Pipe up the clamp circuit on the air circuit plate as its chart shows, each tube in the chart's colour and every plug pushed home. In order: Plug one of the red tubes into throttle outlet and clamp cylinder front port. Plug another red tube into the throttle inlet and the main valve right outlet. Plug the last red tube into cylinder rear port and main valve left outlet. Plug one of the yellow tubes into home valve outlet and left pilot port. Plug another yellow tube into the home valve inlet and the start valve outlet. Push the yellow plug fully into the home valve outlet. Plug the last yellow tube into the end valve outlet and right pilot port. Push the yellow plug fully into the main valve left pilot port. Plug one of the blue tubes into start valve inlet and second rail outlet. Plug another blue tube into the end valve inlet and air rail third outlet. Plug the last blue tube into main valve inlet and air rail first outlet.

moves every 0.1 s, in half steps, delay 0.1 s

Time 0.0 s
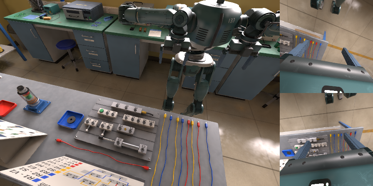C548 R543601394500600501599500485110e484558437 L614600383501600501599500486110e689553379

hold
B500499500
B501497501
B501494503
B502490504
B503486505
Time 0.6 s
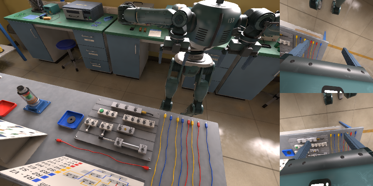C548 R542601393500600501599500485110e483558437 L613600383501600501599500486110e688553379

B503484506
B504481507
B505478508
B505476509
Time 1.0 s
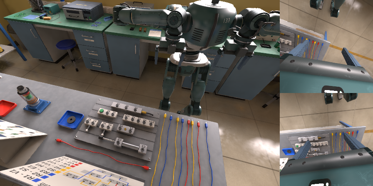C548 R536601392500600501599500487110e476558434 L607600383500600501599500488110e682553380

B505473510
B506471511
B507469511
B507467512
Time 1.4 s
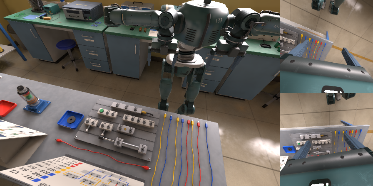C548 R527601389500600501600500490110e465558429 L598600382500600501600500491110e673553382

B507466513
B507465513
B508463513
B508462514
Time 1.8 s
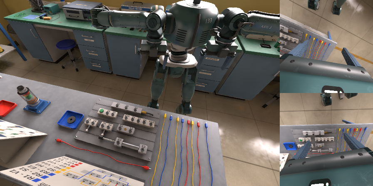C548 R515601384500600501600500494110e452558422 L586600380500600501600500495110e661553383

B508462515
B508462514
B508462514
B508462514
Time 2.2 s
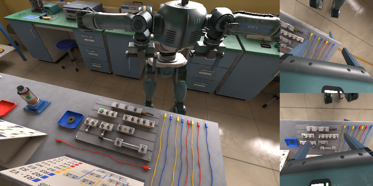C548 R501601379500600501600500499110e437558414 L572600378500600501600500499110e647553384

B508463514
B508464513
B508465513
B507467513
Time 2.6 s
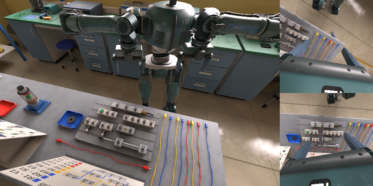C548 R488601373500600501600500503110e422558405 L559600375500600501600500504110e634553384

B507468512
B506470511
B506472510
B505475509
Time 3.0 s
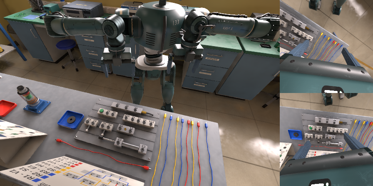C548 R477601367500600501600500507110e410558397 L548600372500600501600500507110e623553384

B505477509
B504480508
B503483506
B503486505
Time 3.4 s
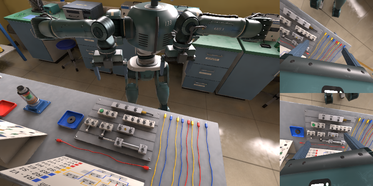C548 R469601363500600501600500509110e402558391 L541600369500600501599499510110e614553384

B503489504
B502492503
B501495502
hold
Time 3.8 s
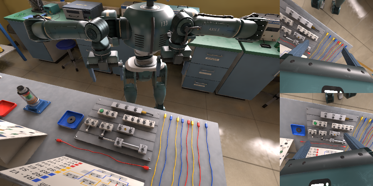C548 R466601360500600501599500511110e397558388 L537600368500600501599499511110e610553383

hold
hold
R500506500 L500506500
R500520500e500518500 L500520500e500518500
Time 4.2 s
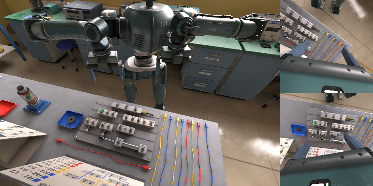C548 R465601360500600501599500511110e397558387 L536600368500600501599500512110e610553383

R500536500e500536500 L500536500e500536500
R500544500e500544500 L500544500e500544500
R500544500e500542500 L500544500e500542500
R500536500e500538500 L500536500e500538500
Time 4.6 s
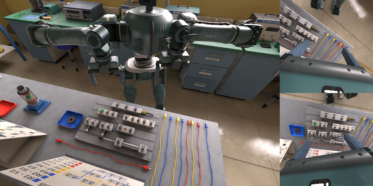C548 R465609360500600501599500511110e397565387 L536607368500600501599500512110e610560383

R500522500e500528500 L500522500e498526500
R500506500
hold
R500500500
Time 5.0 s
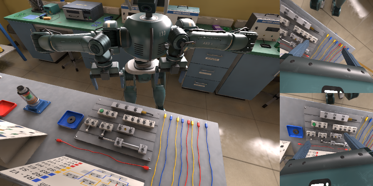C548 R465614360500600500599500511110e397571387 L536612368500600501599500512110e610566384

hold
hold
L500500500
R505500503501502498500
R510502506504504493500
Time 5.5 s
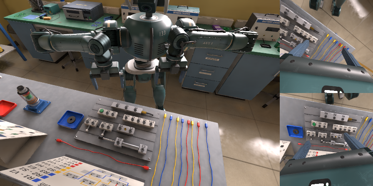C548 R465614360500600501599500511110e397571387 L536612368500600501599500512110e610565383

R516504508505506488500
R524502513506508484500
R533500517511510479500e494502508
R540500519514514474500e492502510
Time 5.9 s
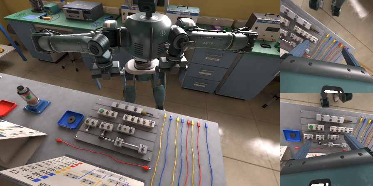C548 R469614362508600504599491506110e396572388 L536612368500600501599500512110e610565383

R544494522517518469500e490508511
R549488523520522464500e489512513
R555482522524526461500e485512516
R559474521527530458500e487514515
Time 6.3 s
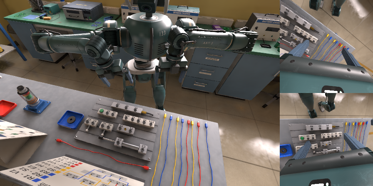C548 R479613367532594514595469490110e394573390 L536612368500600501599500512110e610566383

R562460518532534455500e489512515
R560448510538538454500e486512518
R557440498542542451500e484514520
R552430485545548450500e485514522
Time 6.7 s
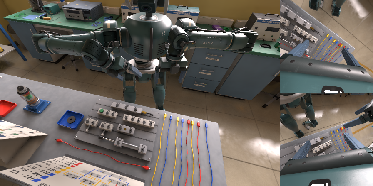C548 R492604371565573522573447457110e392576394 L536612368500600501599500512110e610566384

R540422472551550448500e483516525
R526416457555554447500e484518527
R512416438561558446500e482520529
R493420421565558445500e484518529
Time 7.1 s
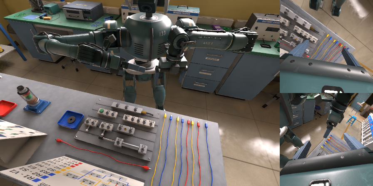C548 R502588365593535511527453416110e388579399 L536612368500600501599500512110e610565384

R473430404569560446500e483514531
R449448393573562445500e485514532
R427470388575564445500
R409494386577566446500
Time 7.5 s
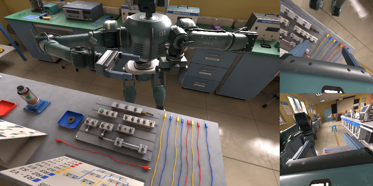C548 R496572344596498473473504404110e385582405 L536612368500600501599500512110e610566384

R394520392578566448500
R378546404580566448500
R368574423580568448500
R363600445581568452500
